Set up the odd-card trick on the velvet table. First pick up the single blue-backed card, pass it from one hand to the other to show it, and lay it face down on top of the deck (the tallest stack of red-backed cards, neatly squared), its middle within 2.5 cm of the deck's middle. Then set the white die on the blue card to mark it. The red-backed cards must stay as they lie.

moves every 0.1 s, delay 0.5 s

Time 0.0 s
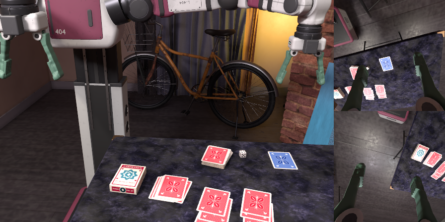C524 R427552408500600500600500490100e393516454 L593575464500600500600500490100e548517506

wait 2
L500503498499500500500
L501508494497500499500
L501513489495500499500
L501518484493501499500
L501523479491501498500
L499526473489501498500
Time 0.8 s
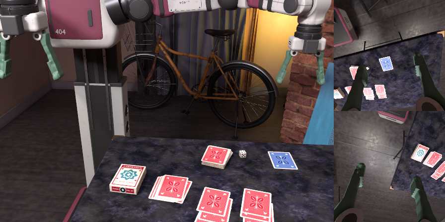C524 R427552408500600500600500490100e393516454 L593575463500600500599500490100e548517506

L496529467487501498500
R499500500 L493531461484501497500
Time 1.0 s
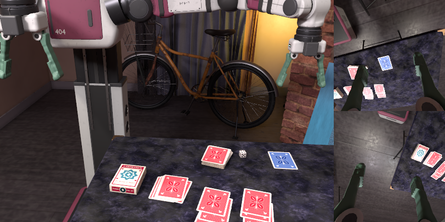C524 R427552408500600500600500490100e393516454 L594577462501600497599499490100e548518506

L489532454482502497500
L484530448479502497500
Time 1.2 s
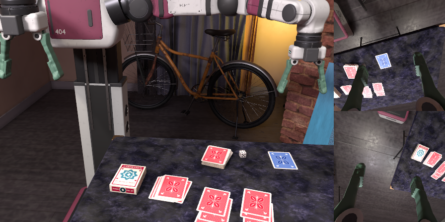C524 R427552408500600500600500490100e393516454 L594583457502599490599497489100e548524506

L482528445477500497500
L485522451475496498500
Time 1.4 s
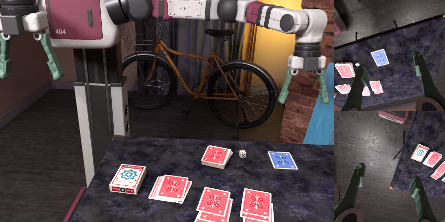C524 R427552408500600500600500490100e393516454 L593587452502599483599496489100e548527505

L492516463475492500500
L502512478476488501500
